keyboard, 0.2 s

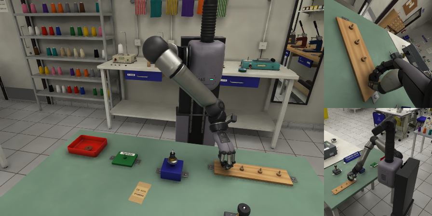R 224 471 558, 0 100 0, 21 0 -98, 21, tips 13 22 104, 20 56 105, 5 55 105, -8 34 54. Base. Camera 501, 0 42 91, 100 0 0

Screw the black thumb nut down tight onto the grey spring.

> x15 index 0 -1 -1 middle 0 -1 0
